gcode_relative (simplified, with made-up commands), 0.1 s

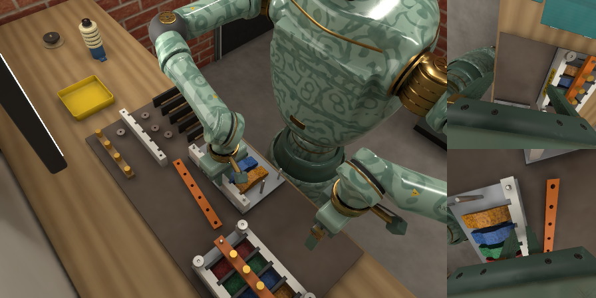R 467 13 870, 0 0 -100, 100 0 0, 19. L 404 282 955, 0 0 -100, 100 -1 0, 110. Base. Camera 737 325 1597, -37 -43 -82, -76 65 1

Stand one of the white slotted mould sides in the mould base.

T1 G91 G1 X0.0 Y0.0 Z0.0 A0.0 B0.0 C0.0 S32.5
